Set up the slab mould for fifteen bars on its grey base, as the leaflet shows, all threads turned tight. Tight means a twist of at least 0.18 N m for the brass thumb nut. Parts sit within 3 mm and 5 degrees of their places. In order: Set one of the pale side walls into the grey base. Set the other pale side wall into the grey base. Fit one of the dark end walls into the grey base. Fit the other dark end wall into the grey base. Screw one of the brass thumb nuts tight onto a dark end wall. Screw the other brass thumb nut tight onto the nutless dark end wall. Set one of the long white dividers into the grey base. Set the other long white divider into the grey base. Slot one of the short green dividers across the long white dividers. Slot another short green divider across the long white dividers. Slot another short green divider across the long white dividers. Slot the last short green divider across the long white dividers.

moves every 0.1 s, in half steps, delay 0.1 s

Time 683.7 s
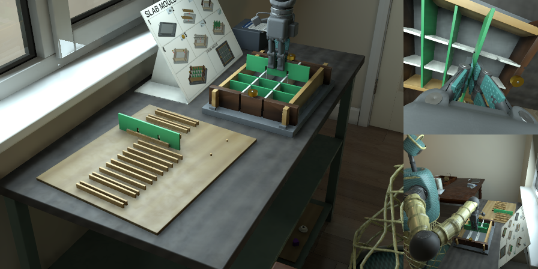C531 R552662617499600500549501587004e622592715

R501510498
R501510498
R500510500
R498510499
R500510497
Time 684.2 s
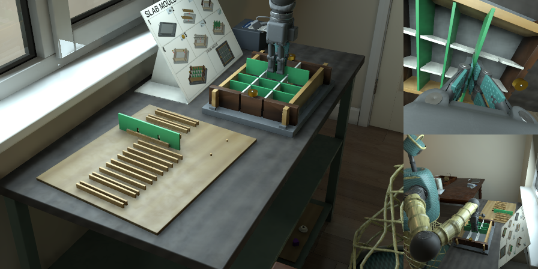C531 R552665618499600500549501587004e622593715

R501510498e500510500
R500510500
R500510500
R498510499
R501510498
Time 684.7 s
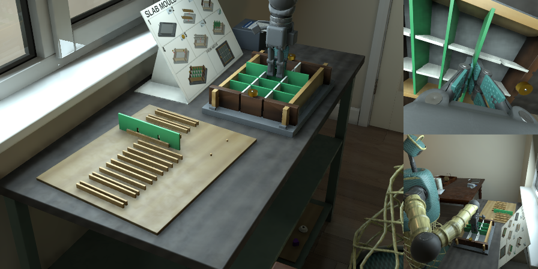C531 R552668618499600500549501587004e622595715

R501510498
R500510500
R500510500
R501510498
R501508498
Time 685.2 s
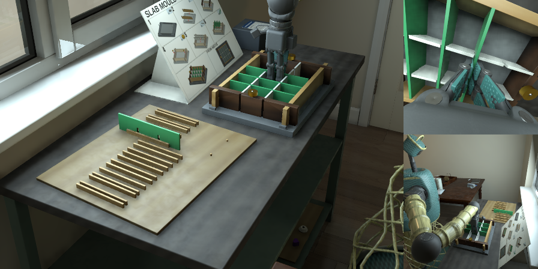C531 R552671618499600500549501587004e621595715

hold
hold
R500500500
hold
hold
hold
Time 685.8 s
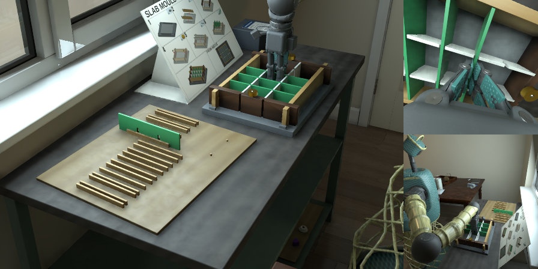C531 R552672618499600500549501587004e621595715

R500500497500500500514
hold
R500500500
hold
R500496500
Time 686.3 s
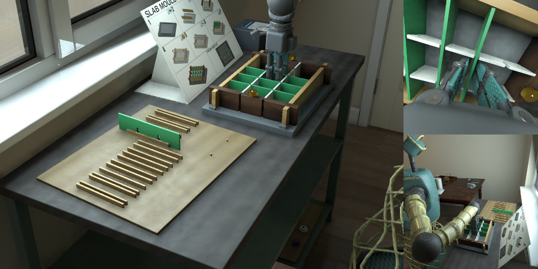C531 R552672618499600500549501587020e621595715

R500480497
R498460496
R491432492
R478410483
R445428460
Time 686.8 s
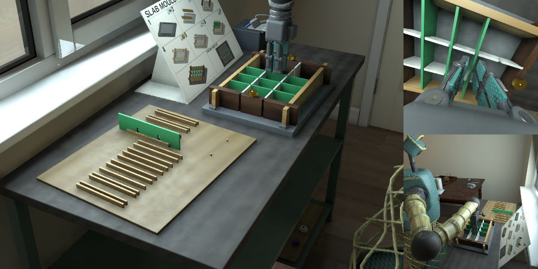C531 R551660617498600500549501587020e621593715

R415460439501502498500e389480456
R400486426e373488442
R399498425500502500500e380492437
R399500425e388494434
R399502425499502502500e395496429
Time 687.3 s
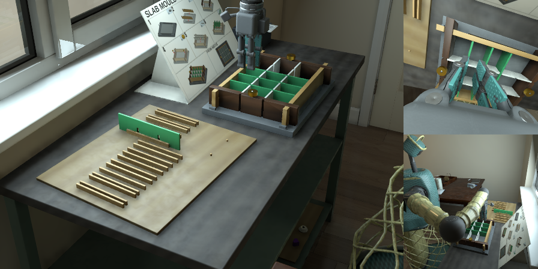C531 R527652599499600500550500586020e594587703

R399504425500504500500e402500427
R399502425
R399504425500502503500
R397504423500502503500
R397504426e422504410
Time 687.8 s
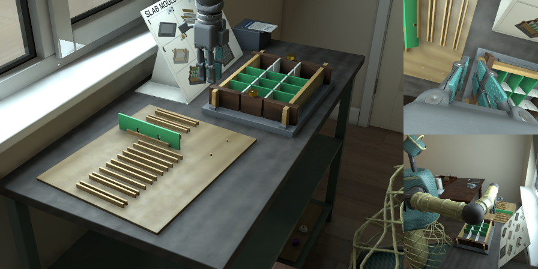C531 R499653579500600500552500585020e566586682

R397504426500502503500e430508413
R399504427e434508408
R402506427500502503500
R412516434
R424528444
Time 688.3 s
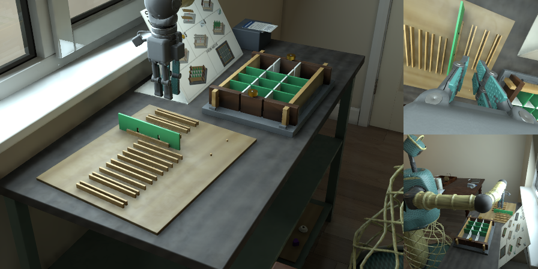C531 R474654560500600501553499584020e546587655

R447532464
R469530481
R485518492
R496506499499502502500
hold
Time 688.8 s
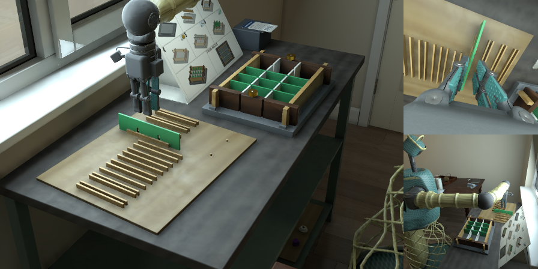C531 R461661551500600501554500584020e539591642

hold
R502520501
R502540501
R500556500
R500560500
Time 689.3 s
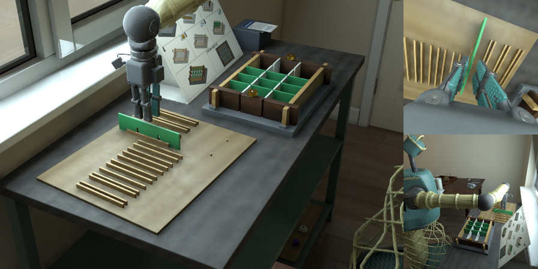C531 R461667551500600500554500584020e539593642

R501548498
R501532498e502526501
R500516500e502516501
hold
hold
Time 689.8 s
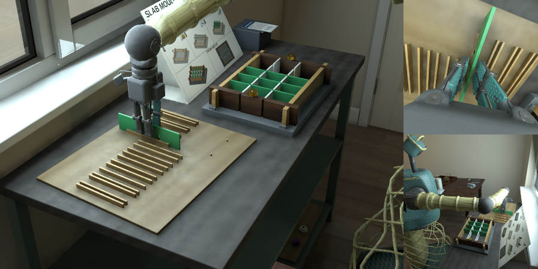C531 R461676551500600500554500584020e539600641

R501502498500500500480
hold
hold
hold
hold
hold
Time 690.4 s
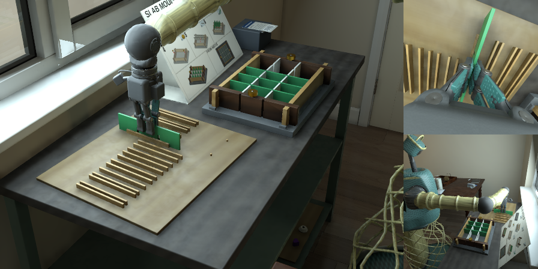C531 R461677551499600500554500584004e539599641

R501476498
R503446500
R502412501
R508394507
R537406527e521454543
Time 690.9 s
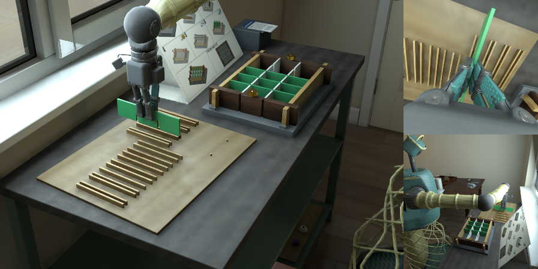C531 R461663551499600500554501584004e540593642

R567432554500498500500e539470577
R590464573e553484597
R599488581e564488603
R603504582500498497500e569498600
R603502582e575502597
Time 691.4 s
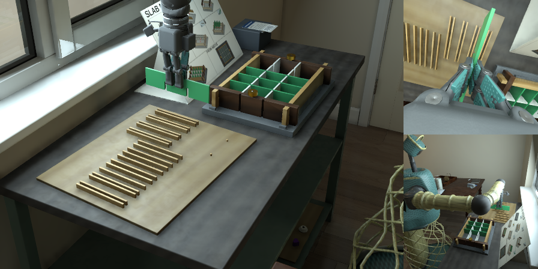C531 R482650568498600500553501585004e552585663

R605500584501498496500e579504593
R603500582501498498500e585504591
R603502582501498498500
R603502582
R605500581500498497500
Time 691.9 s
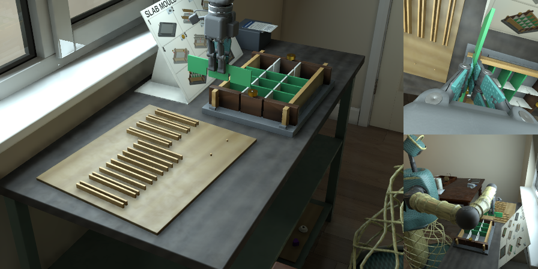C531 R510650591498600500552501586004e575585689

R605500581e613512577
R605502584500498497500
R605502584
R605502581501498498500
R603502580
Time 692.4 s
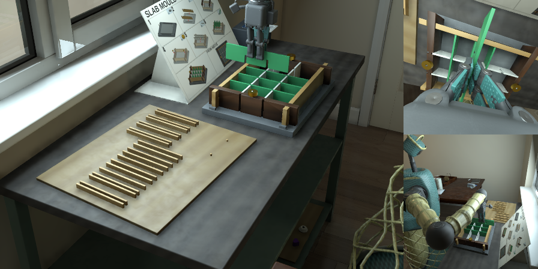C531 R536650611498600499550501586004e607587710

R594506574501498498500
R581514563
R551526539
R521532516
R503522503
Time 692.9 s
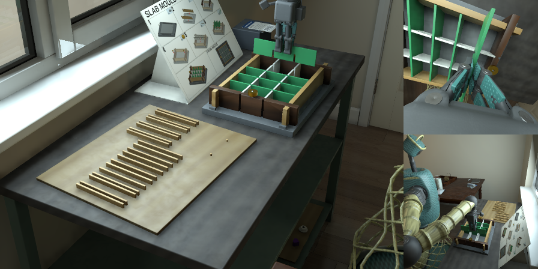C531 R559654629498600500549501587004e639592719

R500508500
hold
hold
R500500500500500497500
R500502500497500495500
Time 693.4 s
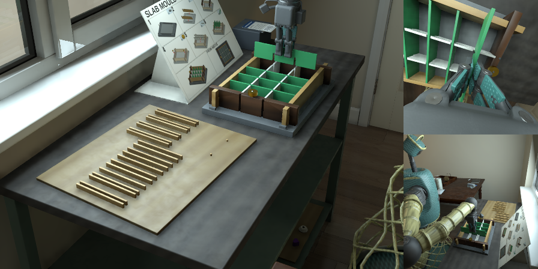C531 R559656630499600500549500587004e640592719

R498504499495500490500
R498508499495500493500
R500510500
R500510500500500500500
R499506502
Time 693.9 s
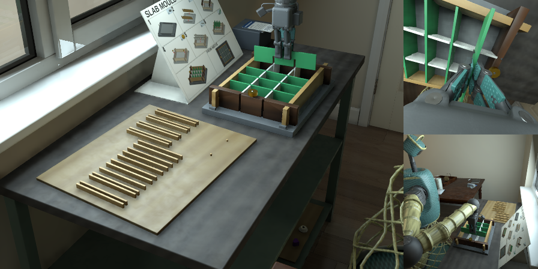C531 R559658630504600497549501587004e639592719

R497504500502500501500
R500504500503500505500
R503508497505500507500
R504510495503500505500
R503510497
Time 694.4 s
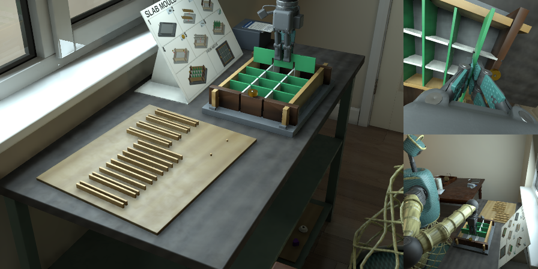C531 R558660630501600499549500587004e639593719

R501510498
R501510498
R501510498
R500510500
R500510500502500501500
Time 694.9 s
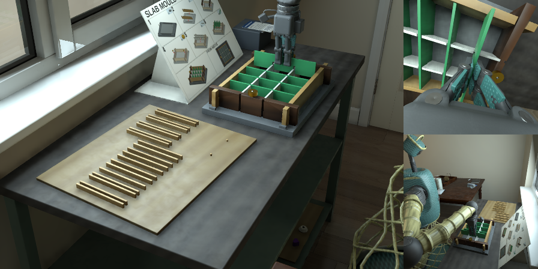C531 R559664630500600500549500587004e639593719

R498510499
R500510497
R501510498
R501510498
R500510500
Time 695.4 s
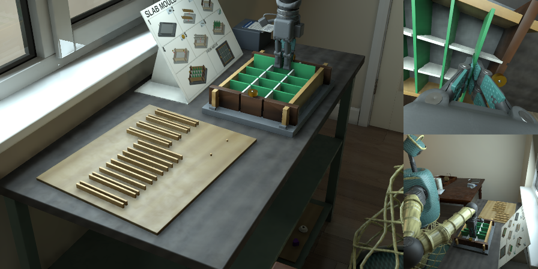C531 R559667630500600500549500587004e638594719

R500510500
R500510500
R501510498
R500510497
R500510497
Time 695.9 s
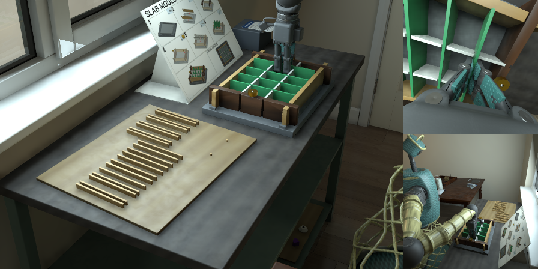C531 R559670630500600500549500587004e638594719

R500510500
R500508500
R501506498
hold
R500500500
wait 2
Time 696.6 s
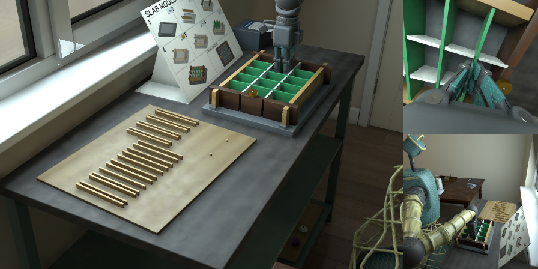C531 R559672630500600500549500587004e638595719

R500500497
hold
hold
R501500498500500500514
hold
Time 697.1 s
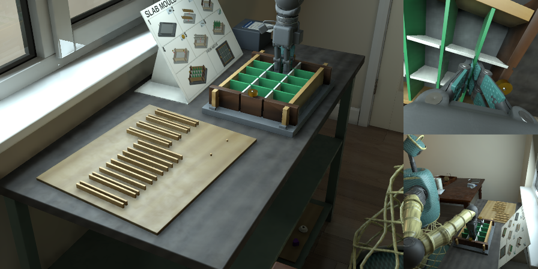C531 R559672630499600500549500587004e638595719

hold
hold
R500496500
R500480500
R498456499
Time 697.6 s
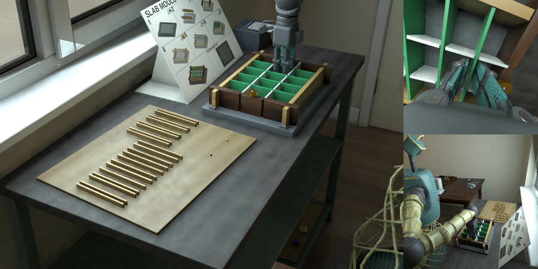C531 R559672630500600500549500587020e638595719

R500426497
R501402498500500500516
R507388495
R511382491500500500535
R515390486
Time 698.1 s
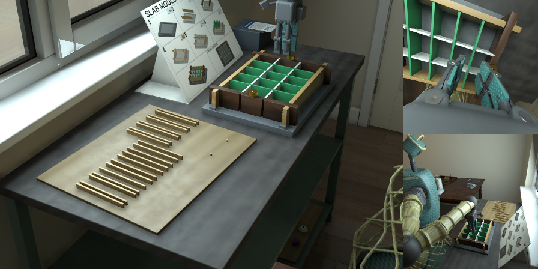C531 R559650629499600500549501587037e640590719

R520404483500500497522
R516430485
R511456491
R505478494
hold
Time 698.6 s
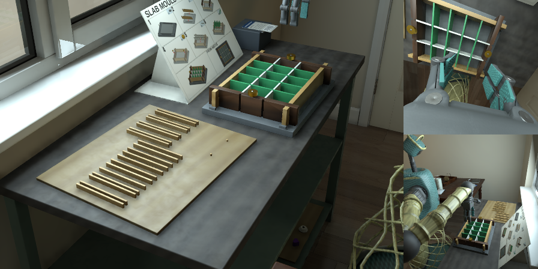C531 R563627626499600500549501587070e639585719

hold
hold
hold
hold
hold
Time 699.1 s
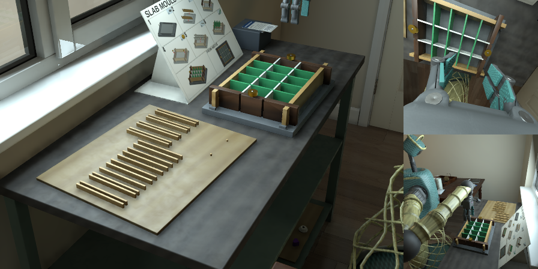C531 R564626626500600500549500587070e639585719

hold
hold
hold
hold
hold
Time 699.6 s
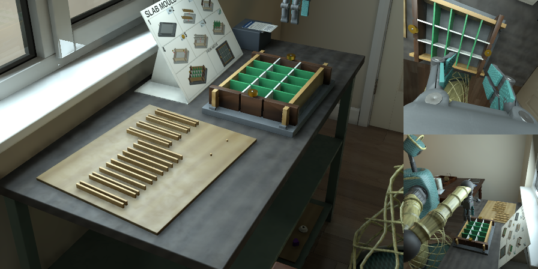C531 R564626626500600500549500587070e639585719

done
